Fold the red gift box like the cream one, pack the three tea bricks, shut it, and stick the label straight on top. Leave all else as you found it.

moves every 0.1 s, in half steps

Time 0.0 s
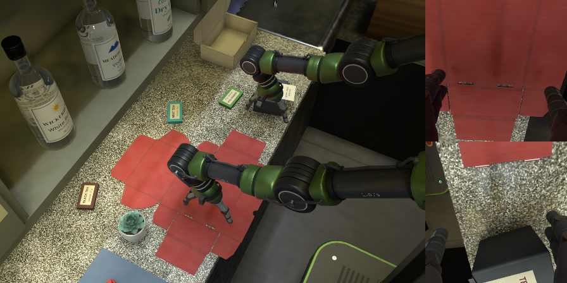C555 R549806498500600500412500548126t500425646i512574647m488574647e604716468 L495806401500600500588500452126t500575645i512426647m488426647e550716371

R504496499t500501500i500499500m500499500 L504496499
R503498497503500503500t500503501i500498501m500498501 L504498499503500503500
R503500497504500507500t500501500i500499500m500499500 L504500499504500507500
R503498494508500514500t500502501i500498501m500498501 L504498496508498514500
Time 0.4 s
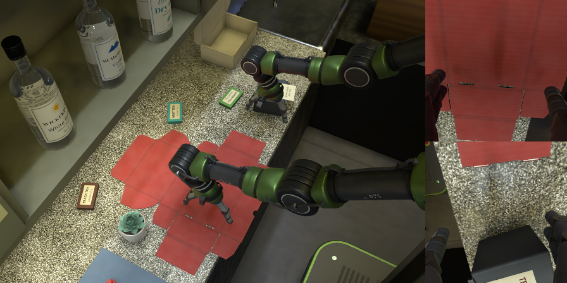C555 R549806498499600501412498548126t500427646i512572647m488572647e605718467 L495806401499600501588502452126t500575645i512426647m488426647e552718370

R506492495512500522500t500509503i500493502m500493502 L506490497512498522500
R509480495516500529500t500502500i500499500m500499500 L509478495516500526500
R510464496518500532500t500512503i500491502m500491502 L509466495517500530500t500499500i500501500m500501500
R506446500520500536500t500498497i500500498m500500498 L503448494520500536500
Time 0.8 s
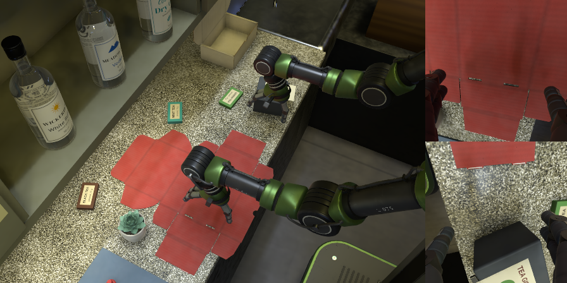C555 R549802497480597511415477547113t500435648i512566649m488566649e619730459 L496802401481598511586522453126t500575646i512427647m488427647e565730363

R501428504522500539500t500499498i500499498m500499498 L497430497521502541500
R490416504524504546500t500498497i500501498m500501498 L487418498526496544500t500499500i500501500m500501500
R477412499523512552500t500503500i500498500m500498500 L477416499534486542500
R461422487517522557500t500515502i500489502m500489502 L469424496542474537500
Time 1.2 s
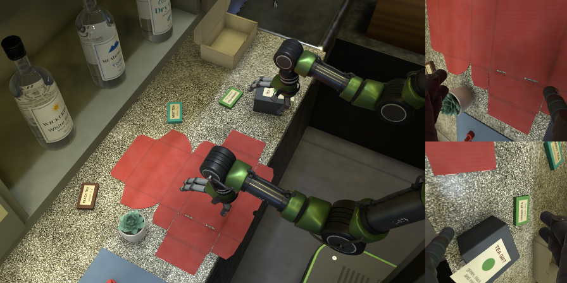C555 R546787498454585526428447545113t500435646i512565647m488565647e633738451 L492788401455586525578551464126t500573646i512428647m488428647e579738354

R450440475506532560500t500503501i500497501m500497501 L461440493548464532500
R443460465495540556500t500511501i500491501m500491501 L457454488551458523500
R445474461484544553500t500498498i500501498m500501498 L454462485552454518500
R454482461478540544500i500500498m500500498 L460468486546458512500
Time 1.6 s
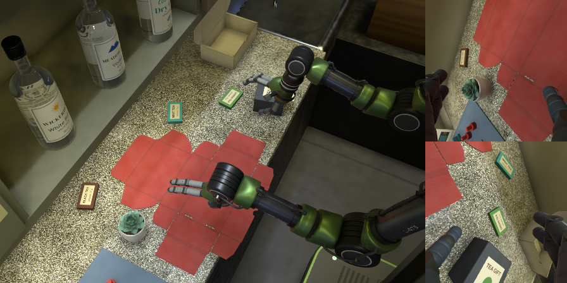C555 R535779492436567537463431562098t500443647i512558647m488558647e641741446 L484779399436568535574568503126t500573646i512428647m488428647e586741348

R466488469480532535500t500502500i500499500m500499500 L470476485536466507500
R481494479485522522500t500498500i500501500m500501500 L482484489524478502500
R493498490 L492492494513488502500
Rt500497499i500501499m500501499 L499496499
